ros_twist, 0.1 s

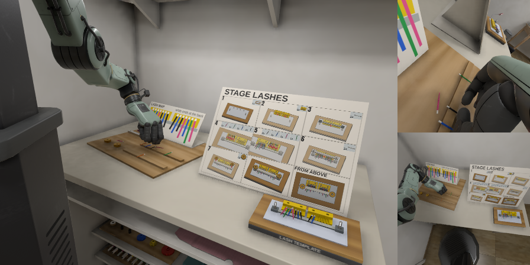R 546 -157 35, -1 -1 -100, -71 -70 1, 0, tips 22 43 129, 24 70 131, 8 52 89, -13 48 80. Base. Camera -353 -259 384, 94 -8 -32, -8 -100 3

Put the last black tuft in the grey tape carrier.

twist: {linear: {x: 0.006, y: -0.003, z: -0.004}, angular: {x: 0.00, y: 0.00, z: 0.00}}
gripper: {position: 0.000}
thumb: {thumb_x: 0.000, thumb_y: 0.000, thumb_z: 0.000}
index: {index_x: 0.000, index_y: 0.000, index_z: 0.000}
middle: {middle_x: 0.000, middle_y: 0.000, middle_z: 0.000}
ring: {ring_x: 0.000, ring_y: 0.000, ring_z: 0.000}
cmd_vel: {linear: {x: 0.000, y: 0.000}, angular: {z: 0.00}}
